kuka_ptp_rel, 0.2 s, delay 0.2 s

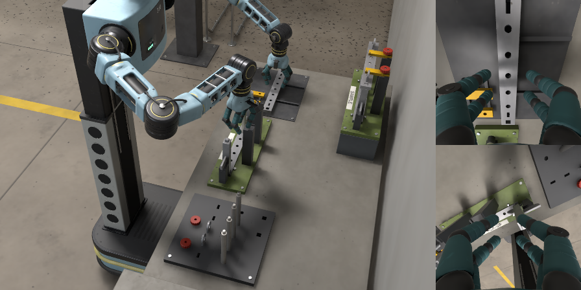R joints 72 36 -77 105 -105 96 3, 449 -112 213, 0 -2 -100, -46 -89 2, 25, tips 19 -21 131, 19 21 131, -19 20 131, -19 -20 131. L joints 55 62 -80 83 -104 67 22, 466 386 50, 0 0 -100, 100 -1 0, 50, tips 18 33 131, 19 -33 131, -19 -33 131, -19 33 131. Torso joints 809. Base. Camera 779 -1359 1319, -23 70 -68, 95 31 0

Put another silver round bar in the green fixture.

R: PTP_REL {A1 -0.76, A2 5.46, A3 0.76, A4 -2.88, A5 0.78, A6 -1.85, A7 -8.10}
R: GRIP(26.2)
L: PTP_REL {A1 0.00, A2 -0.03, A3 0.00, A4 -0.06, A5 0.02, A6 0.00, A7 -0.04}
L: GRIP(50.0)
